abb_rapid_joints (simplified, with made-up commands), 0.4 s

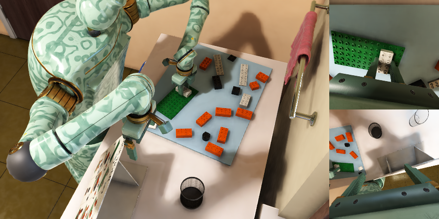R joints 159 55 -108 111 -101 129 -171, 442 -266 1051, 0 0 -100, 0 -100 0, 110. L joints 113 48 -118 133 99 -83 93, 401 190 722, 0 0 -100, 30 95 0, 30. Torso joints 154. Base. Camera 701 -678 1868, -24 53 -82, 92 38 -2
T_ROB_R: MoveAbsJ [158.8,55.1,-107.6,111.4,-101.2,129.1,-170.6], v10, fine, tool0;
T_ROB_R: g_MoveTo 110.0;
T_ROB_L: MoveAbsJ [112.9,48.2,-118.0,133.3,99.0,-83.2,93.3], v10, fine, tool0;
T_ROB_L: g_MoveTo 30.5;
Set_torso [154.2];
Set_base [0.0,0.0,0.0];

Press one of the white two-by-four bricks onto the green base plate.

T_ROB_R: MoveAbsJ [158.7,55.0,-107.7,111.2,-101.3,129.1,-170.7], v10, fine, tool0;
T_ROB_L: MoveAbsJ [111.1,47.7,-118.3,132.3,97.1,-82.4,93.2], v20, fine, tool0;
T_ROB_L: g_MoveTo 0.2;
Set_base [0.1,0.0,0.0];
